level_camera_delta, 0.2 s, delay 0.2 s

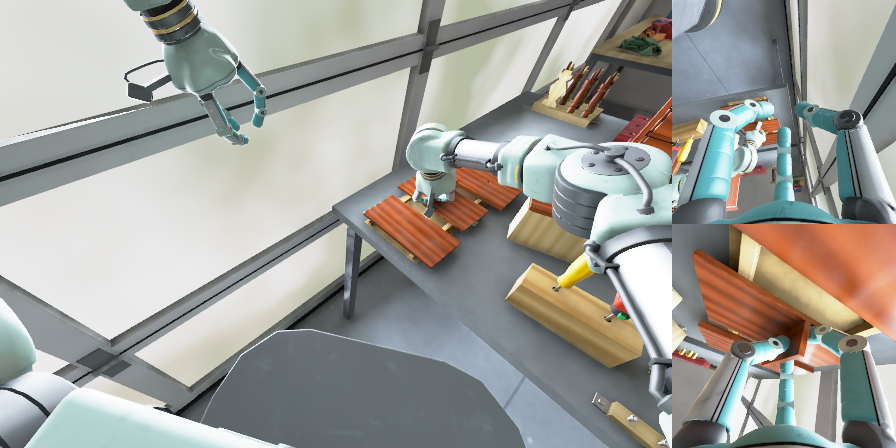R 281 493 555, 40 85 34, -64 0 77, 22, tips 0 -1 143, 23 18 145, -21 17 146. L -155 224 428, 21 95 24, -86 6 50, 30, tips 0 23 147, 19 -11 146, -20 -11 146. Base. Head 13 47. Camera 1323, 0 73 68, 100 0 0

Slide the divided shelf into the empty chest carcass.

R499471497500500500503t500517488i501485498m501483496 L500500500500500500501t500500500i500500500m500500500 B500500500
